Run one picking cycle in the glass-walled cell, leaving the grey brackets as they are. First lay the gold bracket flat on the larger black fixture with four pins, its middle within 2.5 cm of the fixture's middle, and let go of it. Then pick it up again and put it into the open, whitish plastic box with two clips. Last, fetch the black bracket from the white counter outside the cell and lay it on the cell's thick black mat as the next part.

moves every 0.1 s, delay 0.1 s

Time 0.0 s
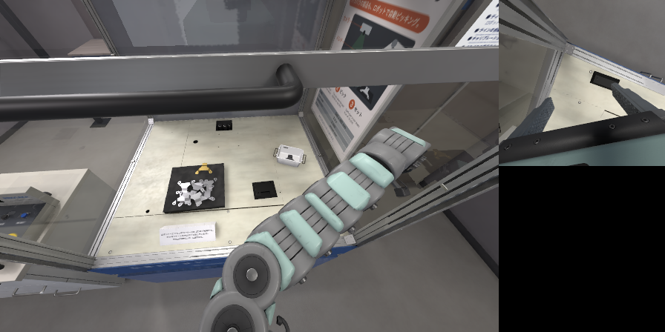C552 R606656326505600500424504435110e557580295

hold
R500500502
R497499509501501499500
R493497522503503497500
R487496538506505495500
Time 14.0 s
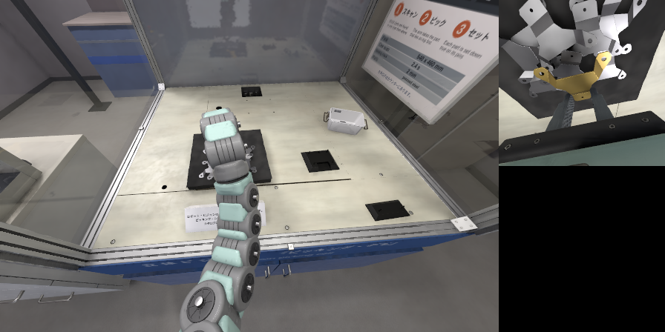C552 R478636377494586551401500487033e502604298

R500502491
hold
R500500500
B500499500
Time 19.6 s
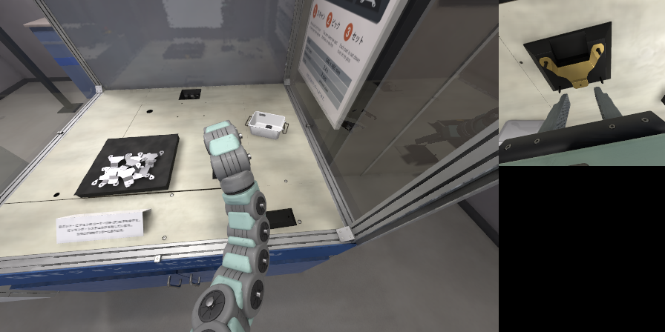C552 R478642377494586551401500487048e502608298

hold
hold
hold
R500510503
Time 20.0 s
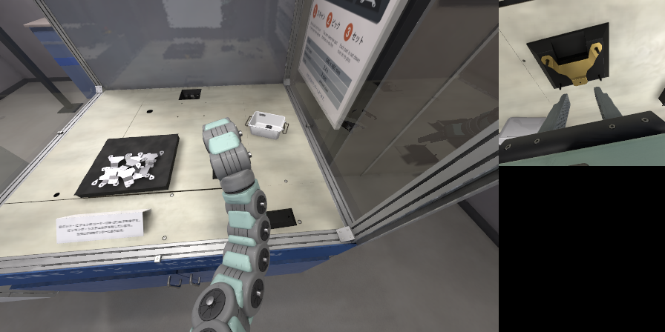C552 R478641376494586551401500487048e502608298

R500519505
R499524504500499501500
R500523502
R501517501501500500500
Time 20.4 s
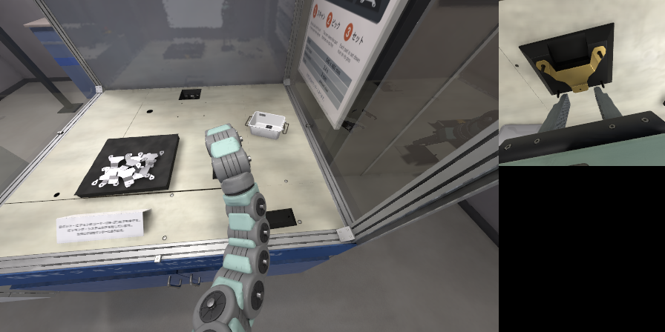C552 R478650378493586550401500486048e502614298

R500510501
hold
R500502500
R500501500500500500460
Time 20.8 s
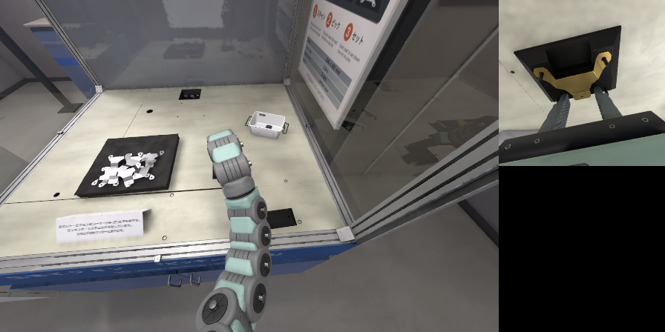C552 R478653378493586551401500486048e503616297

R500501500500500500460
R500500500500500500460
hold
R500500500500500500460
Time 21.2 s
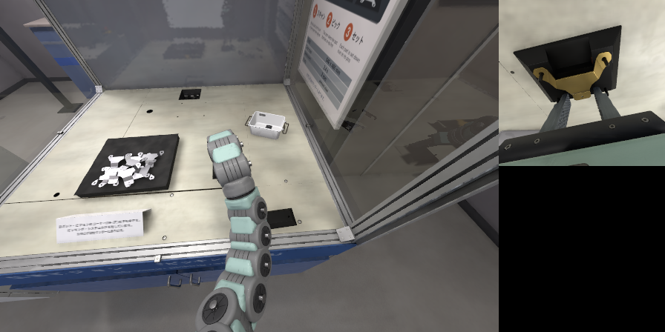C552 R478653378493586551401500486036e503616297

R500500500500500500464
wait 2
R500499500
R500495500
R500489500
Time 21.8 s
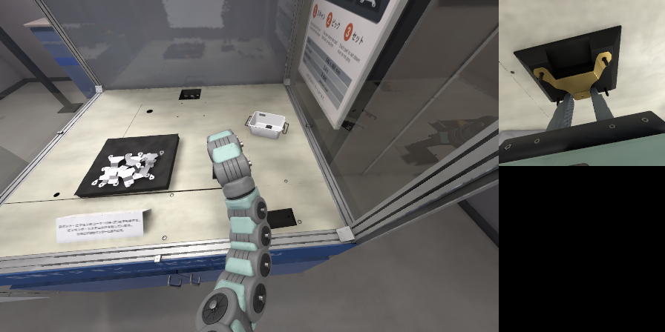C552 R478653378493586551401500486033e503616297

R501482501
R503475504
R511467513502502500500
R519463523505504499500
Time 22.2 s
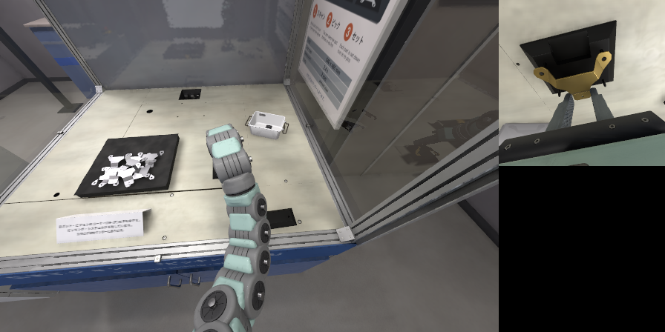C552 R479644380493585552401500486033e502608299

R528467531507507499500
R534472537510508499500
R538480541511509499500
R540484543512509499500
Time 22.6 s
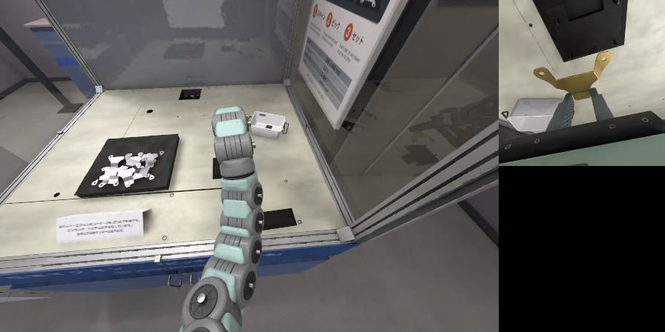C552 R491631394498580560400501496033e499601304

R540490543512509498500
R541492543512509498500
R542495543512510499500
R543496543512510499500
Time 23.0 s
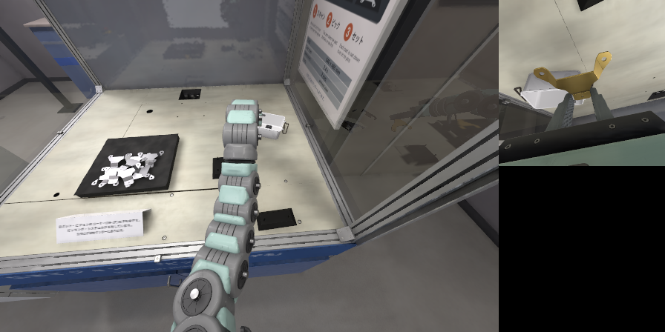C552 R508628413508570571400502509033e498596310

R541499543511509498500
R540499541511509498500e511487521
R536500536510508499500e519492520
R530502529509506500500e523493516
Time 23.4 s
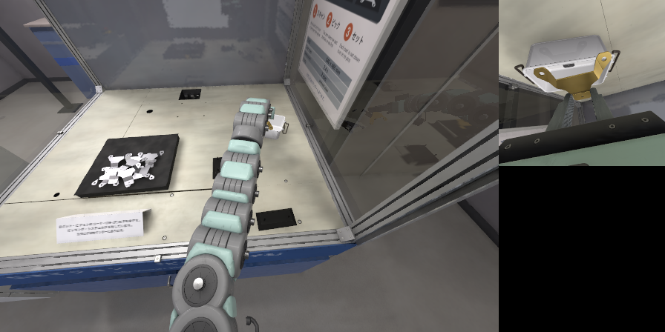C552 R525628431519559578403501523033e502589319

R517500517
R506500506502500500500
hold
hold
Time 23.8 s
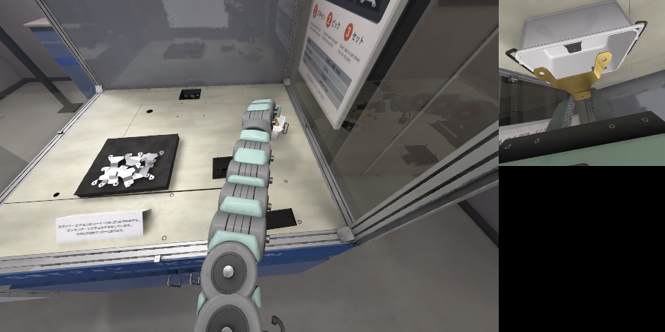C552 R531628437522554581403500526033e506587322

R500506501
R500515501
R501523500
R500526500
